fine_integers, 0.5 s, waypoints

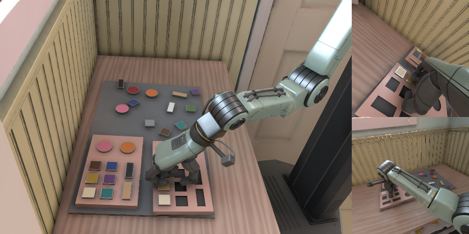R 625 222 26, -7 2 -100, 99 -14 -8, 18, tips 22 29 129, 23 81 127, 8 52 89, -13 48 79. Camera 781 713 706, -21 -73 -65, -98 20 9
62485,22223,2622,-23196,-20198,653,1843,2185,2896,12904,2336,8065,12727,794,5232,8927,-1311,4850,7941

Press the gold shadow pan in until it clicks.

61949,19691,5848,-23026,-20111,1119,2613,2189,2693,12904,2084,9127,13404,794,5238,8901,-1307,4848,7910
